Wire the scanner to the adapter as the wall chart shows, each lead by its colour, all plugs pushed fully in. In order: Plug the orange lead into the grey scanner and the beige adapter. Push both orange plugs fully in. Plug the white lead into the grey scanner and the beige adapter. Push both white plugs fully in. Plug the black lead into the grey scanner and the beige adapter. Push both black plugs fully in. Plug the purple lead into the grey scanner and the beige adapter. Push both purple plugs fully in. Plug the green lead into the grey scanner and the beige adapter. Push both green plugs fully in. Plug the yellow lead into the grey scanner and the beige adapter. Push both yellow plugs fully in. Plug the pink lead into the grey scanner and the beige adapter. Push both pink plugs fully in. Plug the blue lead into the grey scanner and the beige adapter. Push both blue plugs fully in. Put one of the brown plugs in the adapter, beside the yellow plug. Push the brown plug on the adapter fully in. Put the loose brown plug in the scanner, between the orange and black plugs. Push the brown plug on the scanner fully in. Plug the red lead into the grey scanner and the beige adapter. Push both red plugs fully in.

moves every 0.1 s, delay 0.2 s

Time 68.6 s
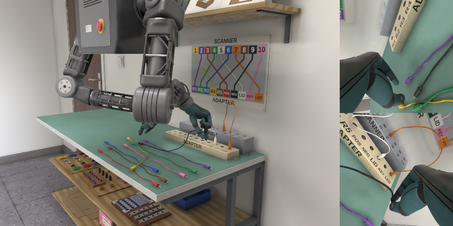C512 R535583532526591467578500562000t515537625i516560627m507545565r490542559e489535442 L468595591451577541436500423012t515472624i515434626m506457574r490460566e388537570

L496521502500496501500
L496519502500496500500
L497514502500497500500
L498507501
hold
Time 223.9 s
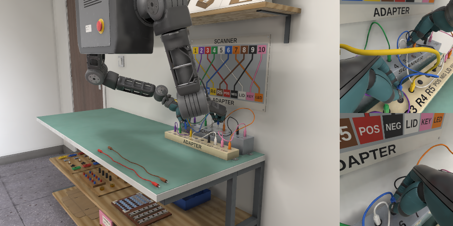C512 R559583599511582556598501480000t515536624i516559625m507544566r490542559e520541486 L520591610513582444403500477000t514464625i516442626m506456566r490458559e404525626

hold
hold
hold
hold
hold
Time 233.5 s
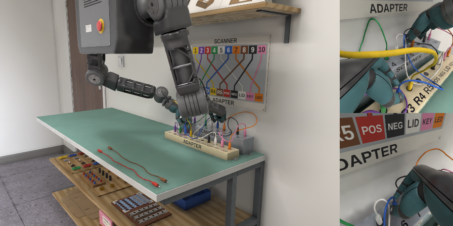C512 R559583600512582556598500479007t515531625i515563625m506544576r490540566e519541487 L520593608513582444403500477008t515469624i516437625m506456576r490460566e405526625

hold
Rm499500499
hold
Rt500506499i500496500m500499498 Lt500496500i500503500
Rm500499498 L500500499
Rt500505500i500495500 Li500503500
Rt500504500i500495500m500500499 Lt500497500i500503500
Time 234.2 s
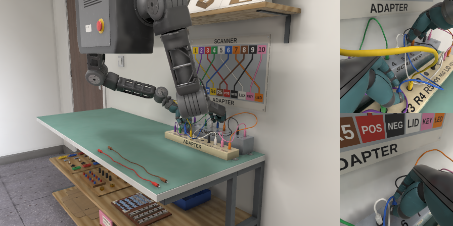C512 R559583600512582556598500479003t515534624i515561625m506544576r490541566e519541487 L520593608513582444403500477005t515467624i516439625m506456574r490460566e405526624

Rt500503500i500495500 Lt500497500i500503500
Rt500504500i501495500 Lt500497500i500504500
Rt501503499i501496499 Lt500497500i500504500
Rt501511497i502489496m500500498r500500498 Lt500500501i500504500
Rt502517494i503482493m500500497r500500497 Lt501494498i501505498r500500499
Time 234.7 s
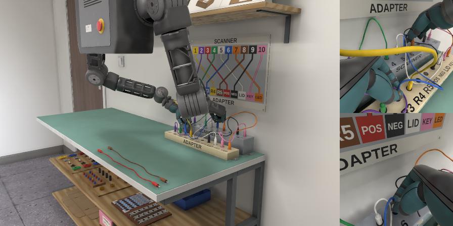C512 R559583600512582556598500479000t515538625i516556626m506543574r490541566e519541487 L520593608513582444403500477000t515463624i516443625m506456574r490460566e405526624

Rt502519493i503481492m500500497r500500497 Lt501487495i502512495m500500497r500500497
Rm500500497r500500497 Lt502481493i503517493
Rm500500497r500500497 Lm500500497r500500497
R501500500m500500497r500500497 Lm500500497r500500497
Rm500500497r500500497 Lm500500497r500500497
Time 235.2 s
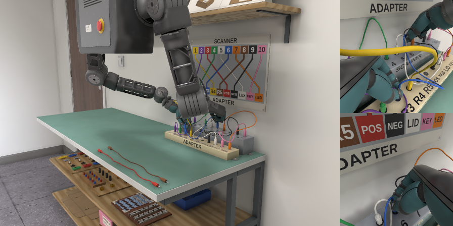C512 R559583600512582556598500479000t515540624i520554626m506544571r490541562e519541487 L520593608513582444403500477000t515462624i516446625m506456572r490460564e405526624

Lm500500497r500500497
Rm501500497r500501497
R500500500 Lt502485495i503514495m500500497r500499497
R500502499m500500497 L500502500t501491497i502509497
R500504499m500501498r500501499 L499504499t501492498i501507498m500500497
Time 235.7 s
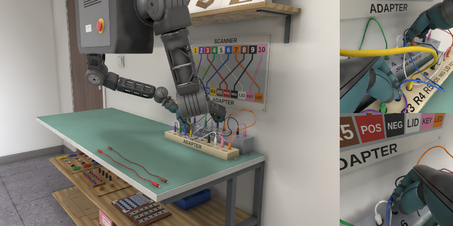C512 R559583600512582556598500479000t515540624i521554626m506544566r490541557e519541487 L520593608513582444403500477000t515462624i516446625m506456567r490460559e405526624

R499505498 L498506499t500491498i500509497m500499497r500499499
R499507497 L497507499t501489497i501511496
Lt501487495i502513495r500499499
Lt500485494i502515494r500499499
Lt500483494i502516494
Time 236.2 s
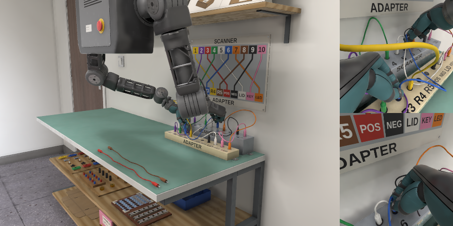C512 R559584600512581557598500480000t516540624i521554626m507545563r490542556e519541487 L520593609513582444403500477000t516462625i517446626m506455563r490458556e405526624

Lt501481493i503518492
hold
R498506498 L497506497
R497508497 L496507497
R496510496 L494510497
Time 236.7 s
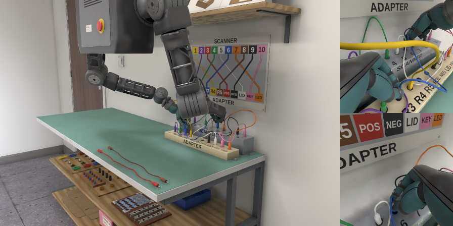C512 R559584600512581557598500479000t516540624i521554626m507545563r490542556e519541487 L520593609513582444403500477000t517462624i518446626m506455563r490457556e405526624

R496512495 L492512497
R496514494 L492514496
L493512496
R497510496 L493510496
hold
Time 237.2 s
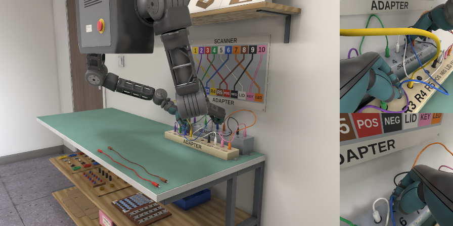C512 R559585599512581557598500480000t516540624i522554626m507545563r490542556e518541486 L519595609514581444403501477000t517461624i519446626m506455563r490457556e404526624

hold
R499504498t501514495i498483493 L498505497t500485494i501516493m500500501r500500501
R501500499t500504498i497492496m500499504r500499504 L501500498t499495498i500506497m500501505r500501504
R501500500t500492500i496505499m500498508r500497507 L502499499t498507499i498494499m500500506r500501505
R500500499t500488500i497511499m500500507r500497507 L501499499t498511500i497489500m500502508r500503507
R498496497t500488500i498513500m499500506r500499506 L499497501t499511500i498488500m500501507r500502507
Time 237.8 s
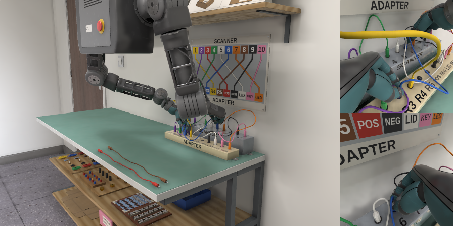C512 R559585599512581557598500480000t515539624i520554626m507544564r490542557e518541486 L519595609513582444403500477000t517461624i519445626m506455565r490458557e405526624

R495491495t500493500i497508500m499501505 L496493504t499506501i498493501m500501504
R489483492t500498500i498502500r500501502 L492486508i499498500m500500502
R481477487499500500500t500501500m500500501e497502487 L486480511i499501500
R474476482497499500500e496502484 L479477511501500500500t500499500
R471480477495498499500e493502482 L474477508503500501500
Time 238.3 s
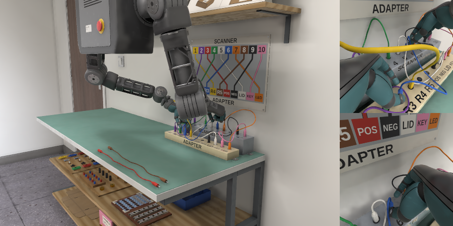C512 R557581597512582556598500479013t515527624i516567625m506544575r490540566e518542484 L518591610513582444403500477013t515473625i516433626m506457574r490460566e403525625

R470489470491496499500e494501479 L469482501506499503500
R473498463486495498500e496500477 L466490492510498505500
R475503458483494497500e498499476 L464497483514498506500
R476506456481493497500e499498476 L463501478517498507500
R475509456481493497500e499497476 L463503476518498508500
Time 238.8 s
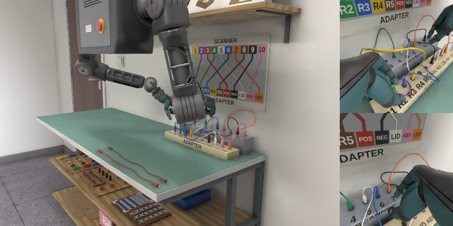C512 R541573580511590543599494486012t515528624i515566625m506543574r490540566e515542470 L501581612510589455403498475012t515472625i515434625m506457574r490460566e385512630

R475509456481493497500 L463504476519497508500
R476508457481493497500 L463504476519497508500
R476508457481493497500 L462505476519497508500
R476509457481493497500e491496479 L463506477519498508500
R476510457480493497500e476497477 L464506477520498509500
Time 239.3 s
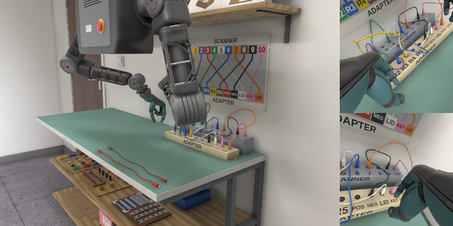C512 R529577558513598515599487500012t515528624i515566625m506543574r490540566e514541460 L483583601500599484405495469012t515472625i515434625m506457574r490460566e373511621

R475511457480493497500e463497476 L465507477520497509500
R475512457479493496500e458494475 L465508477520497509500
R475513458478492496500e457491477 L466510477520497509500
R476513459478492496500e457488478 L467510478521497509500
R475514458478492496500e457485479 L468510478521498509500
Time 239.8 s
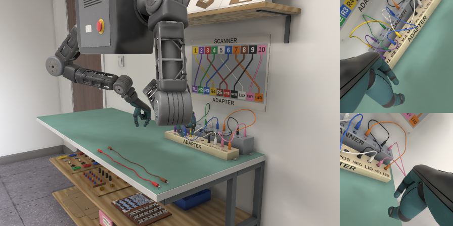C512 R515582530520595477597485521012t515528624i515566625m506543574r490540566e495537445 L461586590483596522409493460012t515472625i515434625m506457574r490460566e363515599

R475515457478492496500e458482480 L468509479521498509500
R475515457478492496500e458479482 L468509479520497508500
R476514457478492496500e467481485 L468510480520497508500
R476514459479492497500e474483488 L469510481520497508500
R479513462481493497500e479485491 L473508482518497508500
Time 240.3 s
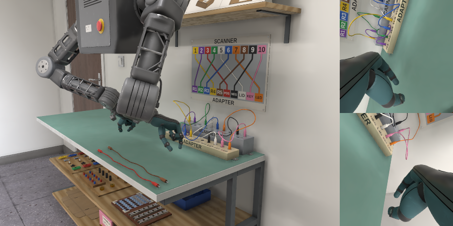C512 R503588509531579447591490539012t515528624i515566625m506543574r490540566e477529436 L445590581469580551412496453012t515472625i515434625m506457574r490460566e361518584

R484510471486495497500e487490494 L479506486513498506500
R489506481490497498500 L486504491509499504500
R495503492 L493502497
hold
hold
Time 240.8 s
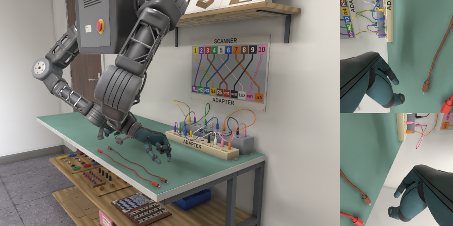C512 R493593490542558430586499551012t515528624i515566625m506543574r490540566e468523432 L431593574458558570414500449012t515472625i515434625m506457574r490460566e363520572

hold
R500513500500497500500 L501513501500495500500
R500526500500495500500 L501526502501491500500
R501532500500495500500 L502532502500490500500
R500532500500496501500 L501531501500492500500
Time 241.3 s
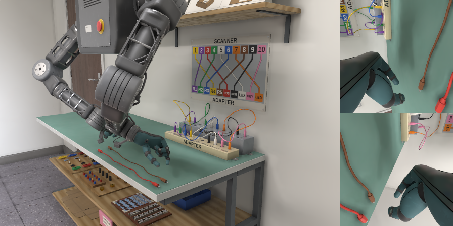C512 R493597490544557431584500554012t515528624i515566625m506543574r490540566e468523432 L431597574455557568417500445012t515472625i515434625m506457574r490460566e364521570

R499525501 L500524501500496500500
R499516500 L500516500
R500508500 L499508501
hold
Rt501504499i501497499m500500499
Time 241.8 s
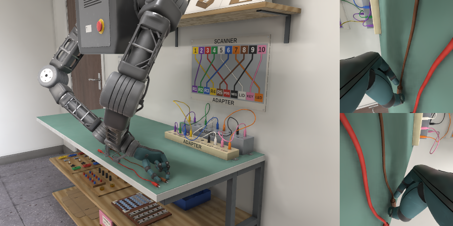C512 R493610490547557433582500557012t515528624i515566625m506543574r490540566e470527437 L431609574449557564422500437012t514472625i515434625m506457574r490460566e372527564

Rt501509498i501491498m500500497r500500497 Lt501500500
Rt502514496i502486496 Lt501494500i501505500
R499500499i502488497m500500497r500500497 L499501499
Rt501506498m500500497r500500497 L498500498t501494500i501505500
Rt500502500i501493498m500500497r500500497 Lt501494500i501506500
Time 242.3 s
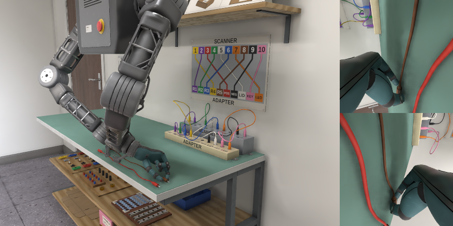C512 R493610490547557433582500557000t516538622i516561624m506543571r490540563e470528437 L431609574449557564422501437009t514470625i515436626m506457574r490460566e372527564

Rt500503500m500500497r500500497 Lt501494500i501508500
Rm500500497r500501497 Lt500494499i501509499
Rt500505499i501493498m500500497 Lt500494500i501511499
Ri501492498m500500497r500501498 Lt500498499i501508498
Rr500501498 Lt501494498i502512496m500500499r500499499
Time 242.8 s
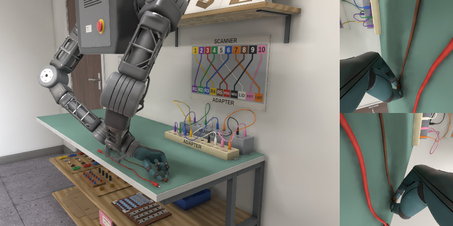C512 R493610490547558433582500557000t515538622i516561624m506543567r490541559e470527437 L431609574449557564422501437000t515462625i515438627m506457574r490460566e372527564

Rt501505499m500501498 Lt502488495i503515494m500500497r500500497
R499499498i501491498r500501499 L498500499t503485495i503516494
R498495500502500501500t501506498m500501499 L499496498497500500500t502487495m500500497r500500497
R499490503505501501500t500505498i501493498 L503491497495500498500m500500497r500500497
R505483511508503501500t500502499i500497499 L512483500492502496500t501489496i502514495m500500497r500500497
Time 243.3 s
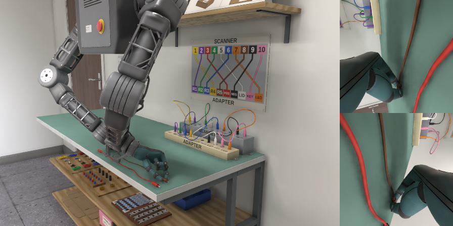C512 R493609490546559434582500557000t516537623i516559625m506544563r490543556e470527436 L431608573449558563422500437000t515462624i516441627m506457571r490460563e372527564

R513477520512505502500t500501500i500498500m500500501r500500501 L522477502489503495500t500493498i501510497m500500497r500500497
R521474528514506503500m500500502r500500502 L531473506487503493500t500494498i501508497m500500497
R528473532515506503500t500502500m500500503r500499502 L538473508485503492500t500492498r500499499
R532474535516506503500t500504499i500496499 L542473510484504492500t501492498m500499499r500498499
R533474536516506503500e510508507 L544473511485504492500e504504516
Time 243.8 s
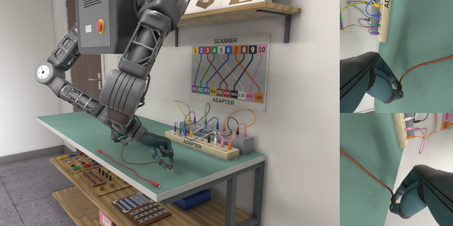C512 R499599500539572443586493550001t515536623i516560625m506544564r490543558e471526433 L442598574457573553419496441000t515464625i516441626m506456567r490460559e367524569

R533474536516507503500r500500501 L544473511485504492500
R533474536516506503500 L544474512484504492500
R532476535516506503500 L544476512483504492500
R532478535517506503500 L545479512483504492500
R534481537518507503500 L547484513482504491500
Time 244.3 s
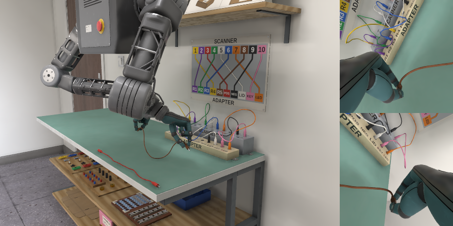C512 R518585522527590465593485534001t515537623i516560625m506545566r490542559e475531440 L468584580474592528414491450000t515463625i516441626m506456566r490458558e371528577

R535484537519507503500e519516523 L547487513481504490500e524514520
R535488538519508504500e529517522 L548489514480504489500t501491497i501509498
R537490538519508504500e533515522 L549490514479504489500t501489496i502510497m500500499
R536491538520508504500e530512523 L549491514479504490500t501488496i502512496m500500498r500500499
R535491537520508504500t501505499i501495499e531510521 L548492513479504490500t501488496i502514495m500500498r500499498
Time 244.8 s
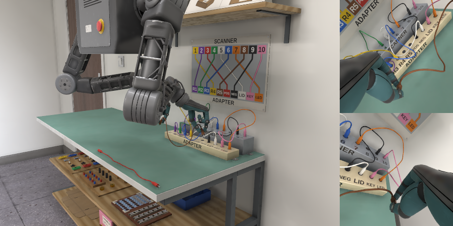C512 R535578541518598491597483517001t515537623i516560625m506545566r490542559e482537449 L492577585490600499409491460000t515463625i515441626m506456566r490458558e382534585

R535492537520508504500t501506498i501494498m500500499r500500499e530508522 L548492513479505490500t501487495i502514495m500500498
R536491538520508504500t501507498i501493498m500500498r500501498e531506521 L548493514479505490500i502515495
R535492538520508504500t501508497i501492497e529504521 L543499513481504490500t501487496i503516495
R535493536520508504500t501509497i501491497m500500498r500501498e530502520 L536508510484503492500
R531499533519507504500t501510497i502490497e527500518 L526521507488502494500
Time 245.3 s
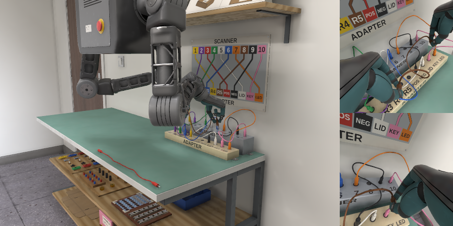C512 R554573563512596525599488496000t516537623i516559625m507545564r490543558e499543462 L518572590506593463404495472000t515462624i516441626m506455564r490457556e401539596

R529506530517506503500e519500517 L519530505492501496500
R523515525513505503500e518498513 L512535503494500497500
R518522519510504502500e516498509 L509534502495500498500
R513520512507503501500e508499506 L508526501497500498500
R507514507505502501500t500509497i501488496 L505517501498500499500
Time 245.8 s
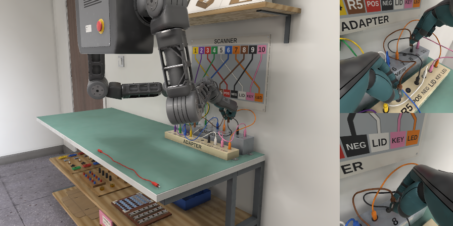C512 R569576580511585551598498483000t516538623i516560625m507545563r490543556e512543472 L530585593512583446403499476000t515463625i517442626m506455563r490457556e412540599

R502507503t500507498i501490497 L501509500t501488496i502514495m500500499r500500499
Rt500503499i501494498 Lt500492498i500510497
Rt500503500i501495499m500500501r500499501 Lt500493498i500509497m500500501r500501501
Rt500503499m500500502r500499502 L500500500m500500502r500501502
Rm500500503 Lm500500503r500501503
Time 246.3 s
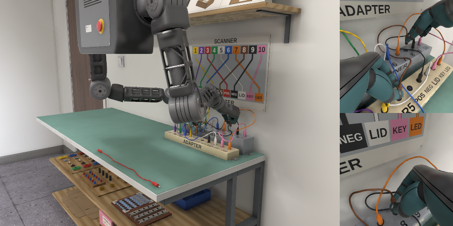C512 R572581583511582556598500480000t515536624i516559625m507545563r490543556e514543474 L533591593513582444403499476000t515464625i516442626m506455563r490457556e415541598

R500501500t500505499
R499503501
R498506501
R500508500
R503508498
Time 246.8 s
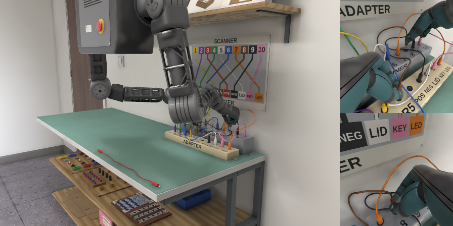C512 R572582584511582556598500480001t515536624i516559626m507544566r490542558e514543474 L533591593513582444403499476000t515464625i516442626m506455566r490458559e415541598

R508505495
R510501493
R506499496
R499497500t501507498i501493498
R494493504t501508497i501492497m500500499
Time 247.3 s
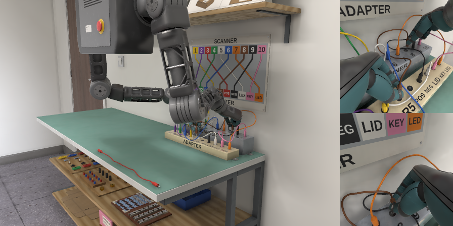C512 R574584582511582556598500480000t515536624i516559626m507544566r490542558e514543473 L533591593513582444403499476000t515464625i516442626m506455566r490458559e415541598

R493491505t500505498i500494498
R495494503m500499500
Rm500500501
R500500500t501506499r500500501
hold
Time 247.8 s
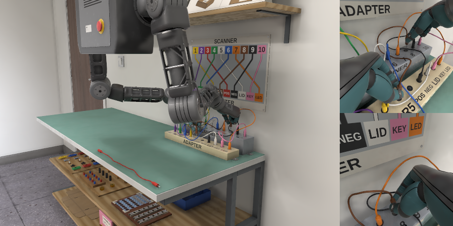C512 R572582583511582556598500480000t515536624i516558625m507544566r490542558e513543474 L533591593513582444403499476000t515464625i516442626m506455566r490458559e415541598

hold
hold
hold
L500501500
R500503501 L501504499
R500506501 L502506497
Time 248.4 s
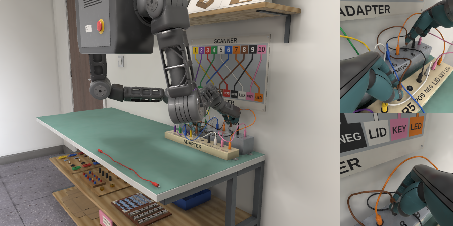C512 R572582583511582556598500480000t515536624i516558625m507544566r490542559e513543474 L533591593513582444403499476000t515464625i516442626m506455566r490458559e415541598

R499507500 L502506498
R500506500 L501506500
R500505500 L500505500
R500503500e503499499 L500504500
R500503499 L499503500
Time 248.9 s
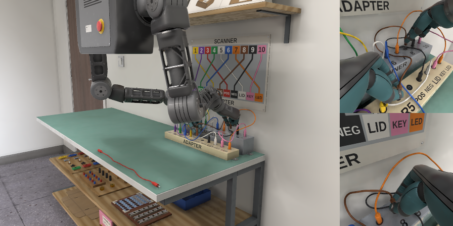C512 R572584584511582556598500480000t515536624i516558625m507544566r490542559e513543475 L533594593513582444403499476000t515464625i516442626m506455566r490458559e416541598

R500503500 L499503500t500491497i502510497
R500502500 Lt500489497i502511497r500500499
Lt500488496i502512496m500500498r500499498
Lt500487496i502514495
L499503499t500486496i502515495m500500498
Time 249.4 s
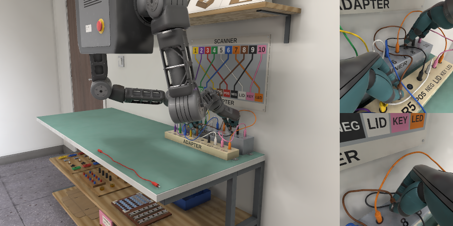C512 R572585584511582556598500480000t515536625i516558625m507544566r490542559e514543475 L533594593513582444403499476000t516464625i516442626m506455566r490458558e416541598

Lt500485495r500500499
L499500499500501500500
L499498500m500500499
L499495500
Rt500507498i501493498 L500493500t501489497i502512496
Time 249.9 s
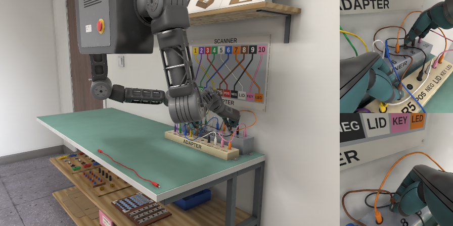C512 R572585584511582556598500480000t515536625i516558625m507544566r490542559e514543475 L533594593513582444403499477000t515463625i516442626m507455563r490457556e416541598

Rt500506498i501494498 Lt500492498i501509497m500500501
Lm500500502r500500501
Lr500500502
Lm500501502r500501502
hold
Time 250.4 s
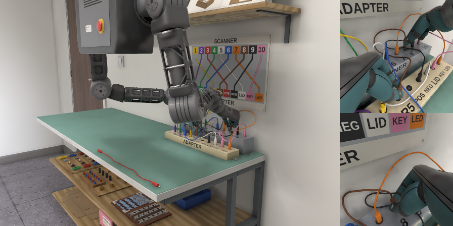C512 R572585584511582556598500480000t515536624i516558625m507544566r490542559e514543475 L533592593513582444403499477000t515464625i516442626m507455564r490457556e416541598

L499501500
L498502501
L498503501
L499504500
L500505499
L500504499
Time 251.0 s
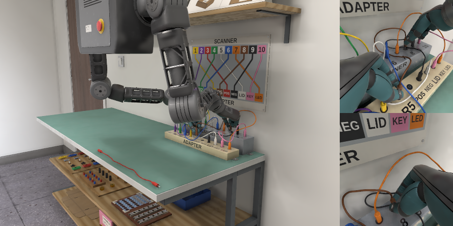C512 R572585584511582556598500480000t515536624i516558625m507544566r490542559e514543475 L533593593513582444403499477000t515464625i516442626m507456566r490458558e415541598

L500503500
hold
hold
L500501500t501490497i502510497
Lt501489496i502512496
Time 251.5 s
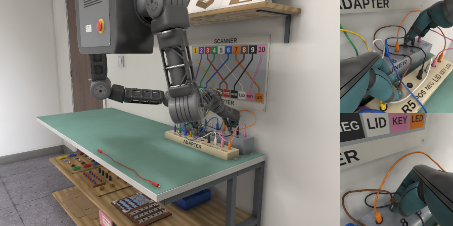C512 R572585584511582556598500480000t515536624i516558625m507544566r490542559e514543475 L533595593513582444403499477000t515464625i516442626m507456566r490458558e416541598

Lt501487496i502513496m500499498r500499499
Rt500507498i501493498 Lt501485495i502516494
R500501500r500500499 L500501500t501487496i502514495m500499498r500499498
Rt500508498i501492498m500500499 L499502500t501485495i503515494
Rt501508498m500500498r500500498 Lt501486496i503513496m500500499
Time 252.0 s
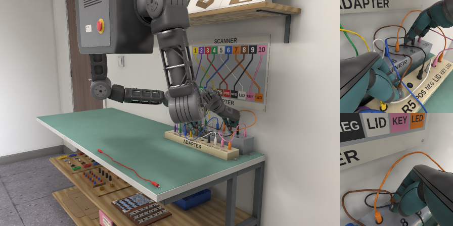C512 R572585584511582556598500480000t515536624i516558625m507544566r490542559e514543475 L533595593513582444403499477000t515464625i516442626m507455564r490457557e416541598

Rt501509497 Lt501485495i503515495
Rt501508498 Lt501483495i502517494
R500501500 Lt501482494i502519493
Rr500501500 Lt501480493i502521492
hold
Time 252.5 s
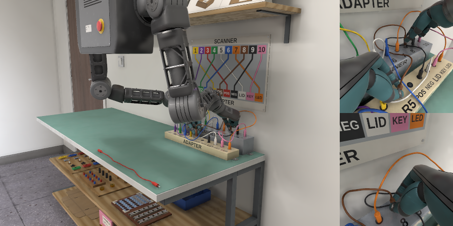C512 R572586584511582556598500480000t515537624i516558626m507544564r490542557e514543475 L533595593513582444403500477000t515463625i517442626m507455563r490457556e416541598

Rt501510497i502490497m500501499
Rt500508497i501491497r500500499
R499501500t501510497i502490497
Rt500508497i501491497
Rt501510497i502490497
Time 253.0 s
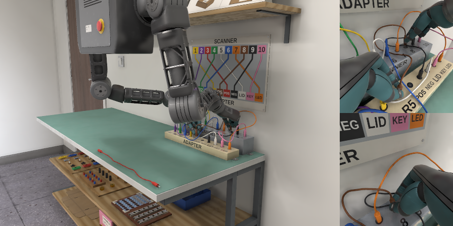C512 R572586584511582556598500480000t515537624i516558626m507545563r490543556e514543475 L533595593513582444403500477000t515463625i516443626m507455563r490457556e416541598

Rt501512496i502488496
Rt501514495i502486495
Rt501508497i501492497
R500501500t501509497i501491497
Ri501492498
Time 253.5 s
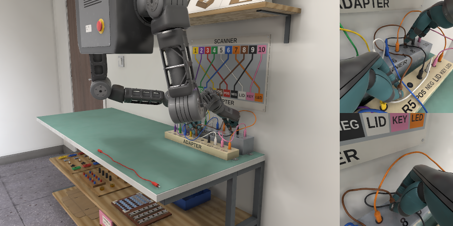C512 R572586584511582556598500480000t515537624i516557626m507545563r490543556e514543475 L533595593513582444403500477000t515463625i516443626m507455563r490457556e416541598

R500501499t501511497i502490497
R500501497501500502500t501512497i502488496 L501501500499500503500
R500502496501500503500t501514496i502486495 L502502500498500506500
R501502497t501516495i502485494 L501503500498500505500
R500503498t502518493i503483493 L499504499
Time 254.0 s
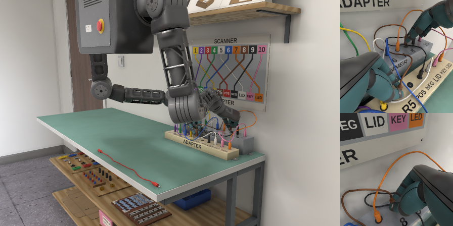C512 R572586583510582557598502480000t515537625i516557626m507545563r490543556e514543474 L533595593510582443403495477000t515463625i516443626m507455563r490457556e417541599

R499504498500500501500i503482493 L498506499500500501500
R499504498 L499506499
R499504499t501518493 L499505499
hold
R499502499 L499502499
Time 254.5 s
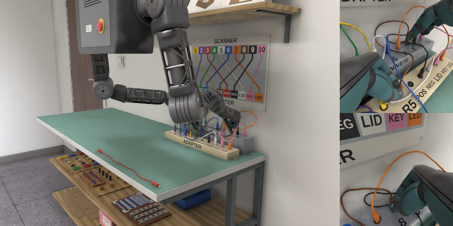C512 R572586583509582557598503480000t516538624i516557626m507545563r490543556e514543473 L533596593508581443403493477000t515463625i516443626m507455563r490457556e418541599

R500500499 L499501499
hold
L500501499
hold
hold
